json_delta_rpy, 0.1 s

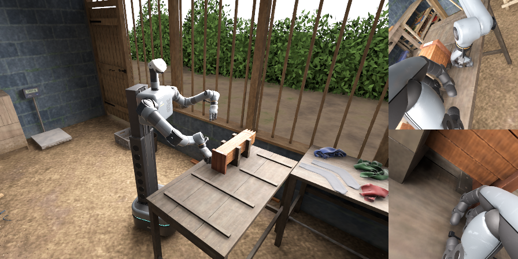R 490 -16 799, 0 0 -100, 85 -52 0, 9, tips 18 29 107, 25 64 109, 6 44 75, -13 41 67. L 425 272 1039, -1 -1 -100, -29 96 0, 6, tips 17 -30 107, 25 -62 109, 6 -44 75, -13 -41 66. Base. Camera 873 -1435 1815, -30 85 -44, 94 34 0

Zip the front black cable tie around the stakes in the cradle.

{"right": {"position": {"x": -0.6, "y": -0.8, "z": 0.0}, "grip": 0.03, "thumb": {"thumb_x": 0.0, "thumb_y": 3.0, "thumb_z": 0.0}, "index": {"index_x": 0.0, "index_y": -3.0, "index_z": 0.0}}, "left": {"grip": 0.07}}
